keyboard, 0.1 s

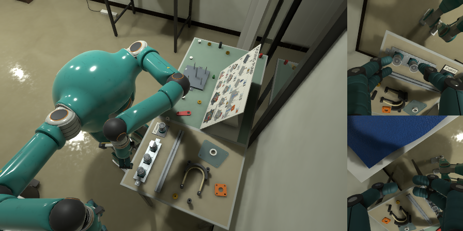R -234 742 44, 0 100 0, -62 0 79, 24, tips 0 -21 130, 12 20 131, -12 20 131. L -181 804 284, -1 100 -1, 1 1 100, 48, tips 0 33 145, 12 -31 146, -12 -32 147. Base. Camera 965, 0 86 51, 100 0 0

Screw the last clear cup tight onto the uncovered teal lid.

esc
